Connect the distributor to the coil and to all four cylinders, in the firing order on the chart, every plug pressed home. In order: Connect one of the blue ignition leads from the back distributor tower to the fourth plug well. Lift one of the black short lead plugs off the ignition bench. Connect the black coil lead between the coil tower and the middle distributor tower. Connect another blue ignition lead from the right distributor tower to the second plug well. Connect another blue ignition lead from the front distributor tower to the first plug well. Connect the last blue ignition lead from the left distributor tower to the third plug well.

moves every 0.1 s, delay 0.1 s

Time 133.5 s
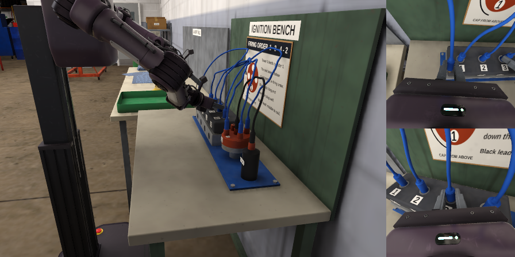C522 R533593540576540551556500417022e484535430 L512579593572569503507497400016e402495627

hold
hold
hold
R498497498500500500510
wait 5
R499499499
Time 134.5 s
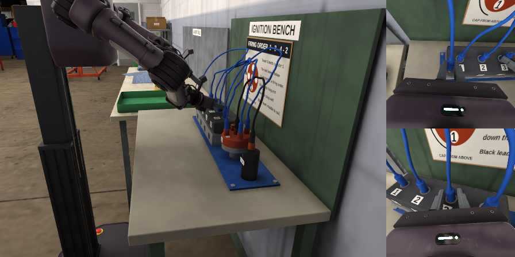C522 R533592539576540551556500417032e484534430 L511579592572569503507497400016e402495627

R497499498
R492497494
R486494489
R481491482 L499498495
R477489475499500500500 L500498491
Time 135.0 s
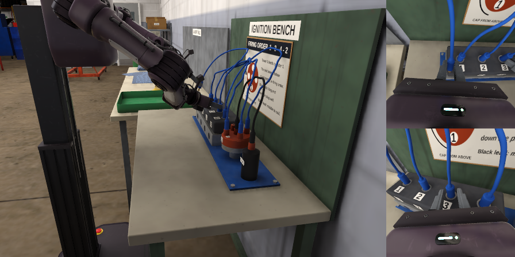C522 R529590536576540551556500417032e484534428 L512579592572569503507497400016e403495627

R478490468 L502499484
R483491462498501501500 L503499476500501500500
R490493455497502501500 L505499468499502500500
R494494451497502501500 L506499462499502500500
R496495449497502501500e490480461 L506499458500502500500
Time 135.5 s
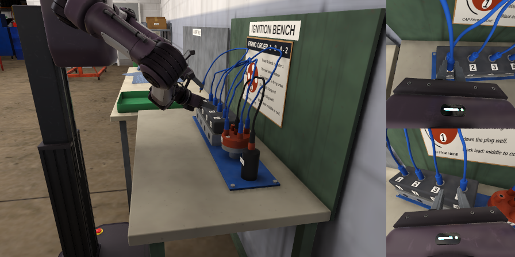C522 R520586516576544548555498416032e482528412 L514579580572569501505496400016e409496627

R498496449497502501500e487478461 L506499457500502500500
R498497449497502502500e481479461 L507499457499502500500
R497496449497502502500e477477462 L507499457499502500500
R497495449497502501500 L506499457500502500500
R497496449497502501500 L506499458500502499500e539505483
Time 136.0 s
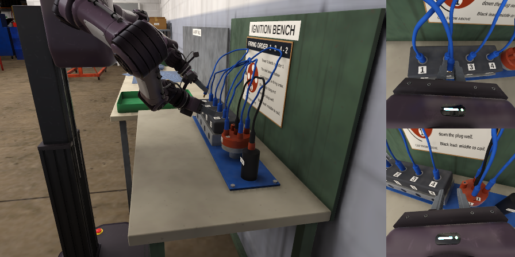C522 R519583488576549543552494415032e473516390 L518579557572569497501495400016e428499623

R497497449497502501500 L506499458499502499500e537506481
R498497450497502501500 L506499457499503499500e535508478
R499497451496502502500 L506499456500503498500e535509477
R501498452495503502500 L506499455500503495500
R503500454495503502500 L506500453500504492500
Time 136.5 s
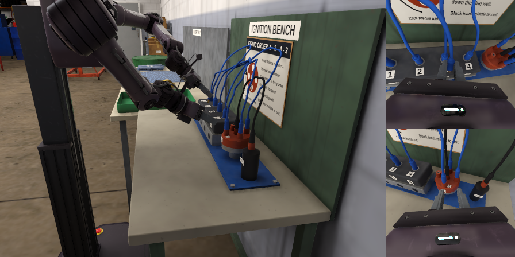C522 R518582463576553537549491413032e453503373 L521579535573568494497494400016e448503612

R505500455495503502500 L505500451501505490500
R506501455494503503500 L505500451501505489500
R506502456494503503500 L505499451501505488500
R506502459495503502500 L507499453501505488500
R505501462495503502500 L510499457501504489500
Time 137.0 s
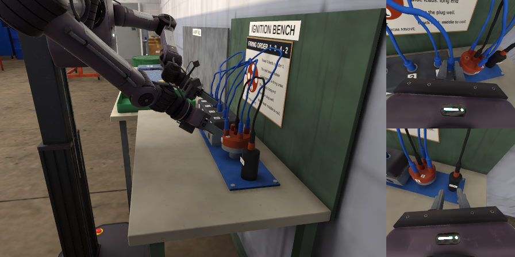C522 R521583437575560527545484412032e434495367 L525579508584554488488497401015e466506592

R504500470496502502500 L515500465501503491500
R502500480497501501500 L521501474501503494500
R501500489498501500500 L524502483500502497500
R500499496499501500500 L524502491
L519501497
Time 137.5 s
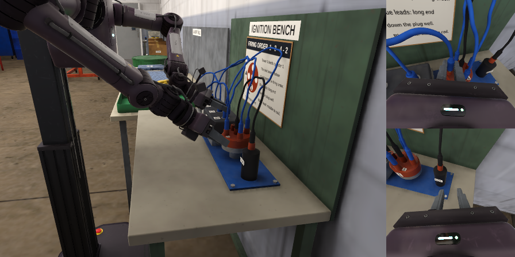C522 R523584422575563521542480412032e428492366 L537580489590541484482500402015e475506572

L511500499
L504500500
L501499500
hold
hold
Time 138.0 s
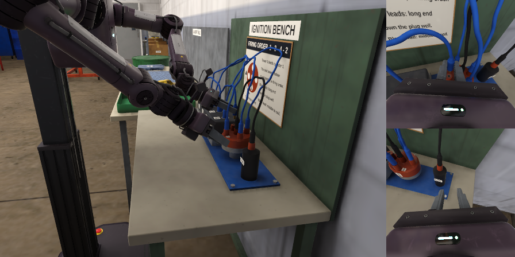C522 R523584422575563520542479411032e427492366 L542581488590541484482500402015e475507570

hold
hold
hold
R499499502 L498499503
R499499503 L498499504
hold
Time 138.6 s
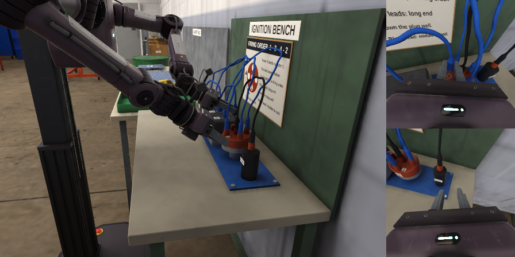C522 R523584422575563520542479411032e428492366 L542581488590541484482500402015e475507570

hold
hold
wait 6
L497505500500500498500
L496509500
L497509500
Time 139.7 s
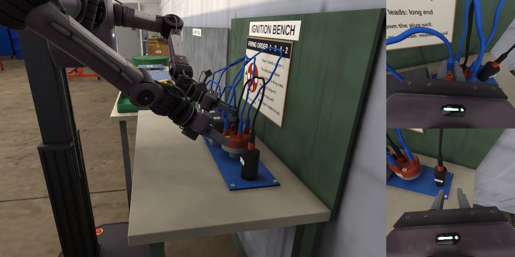C522 R523584422575563520542479411032e428492366 L541582488590540483482500402015e475507570

L499508501500500499500
L499506501
L498505501
L499504501
L499505501
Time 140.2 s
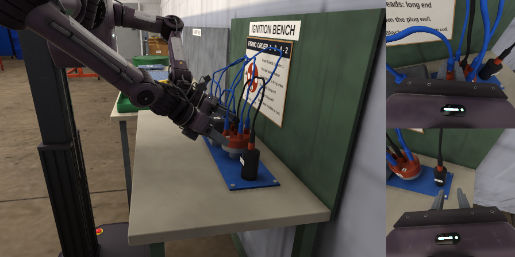C522 R523584422575563520542479411032e428492366 L541587488590539483482500402015e476508567

L498506501
L498507501
L499509501
L499511501
L499512501
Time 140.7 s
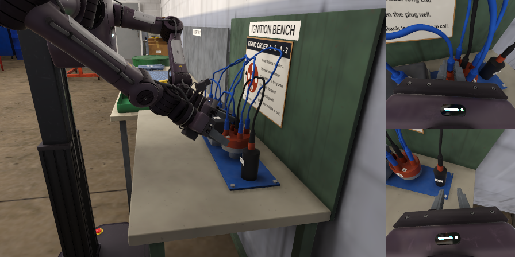C522 R523583422575563520542479411032e428492366 L541589488591538483482500402015e476510564

L499514501
L499514501
L499513501
hold
hold
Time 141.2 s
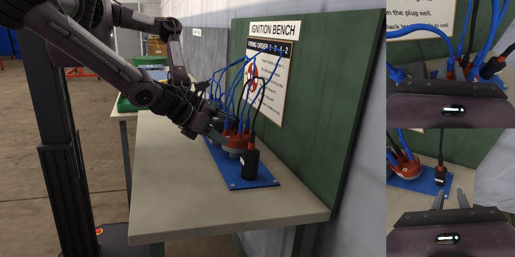C522 R523583423575563520542479411032e428492366 L541591488592537484482500402016e476511563

L499508501
L499503501
L499500501
R498498501 L498498501
hold
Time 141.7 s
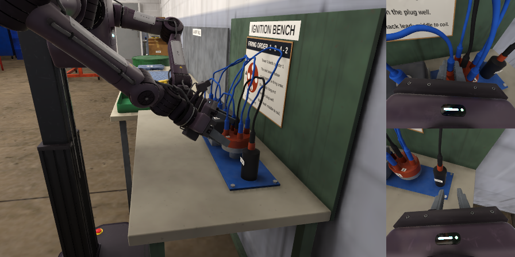C522 R524584422574564520542480411032e428492366 L541591488591539483482500402015e476510564

hold
hold
hold
L498498501500500500510
hold
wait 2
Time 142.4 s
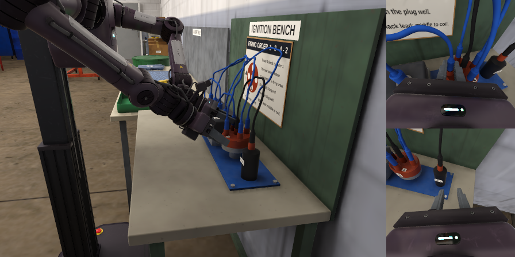C522 R523584422575563520542480411032e427492366 L541591488590540483482500402015e476510565

L498498501
hold
hold
L497499501
L493498501
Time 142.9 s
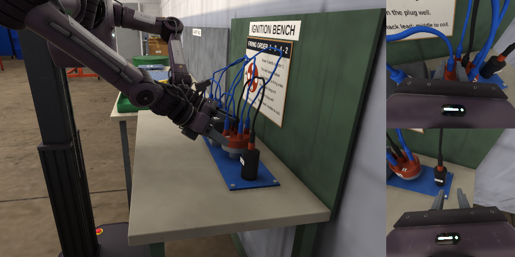C522 R523584422575563520542479411032e428492366 L541590488590539483482500402025e476510565

L487496503
R498499501500500500512 L480493505500500500515
L474490509500499500500
R499499501500500500523 L470487514500498500528
L470486521500496500500
